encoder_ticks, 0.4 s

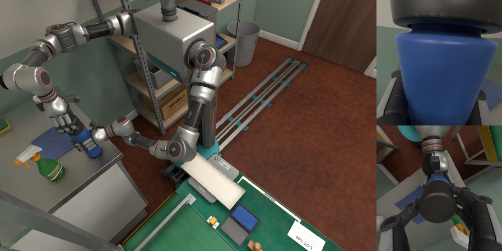R joints 99 10 -90 61 -83 95 166, 621 -22 246, 0 1 -100, 43 90 1, 66, tips 0 -45 145, 23 30 147, 0 38 146, -23 32 146. L joints 50 21 -91 91 -48 -55 -164, 659 -40 120, 93 -37 -1, -37 -93 -1, 20, tips 0 25 146, 23 -13 139, 0 -13 139, -23 -13 139. Torso joints 740. Base. Camera 589 757 893, -37 -50 -78, -74 67 -8
3171,2167,1023,2738,1103,3131,3935,66,0,-45,145,23,30,147,0,38,146,-23,32,146,2616,2284,1010,3083,1502,1425,183,20,0,25,146,23,-13,139,0,-13,139,-23,-13,139,740,0,0,2048

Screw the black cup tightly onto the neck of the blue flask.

3169,2168,1022,2736,1102,3130,3943,52,0,-46,145,23,29,147,0,37,146,-23,31,146,2613,2278,1011,3081,1506,1413,177,12,0,24,146,23,-12,139,0,-12,139,-23,-12,139,740,0,0,2048
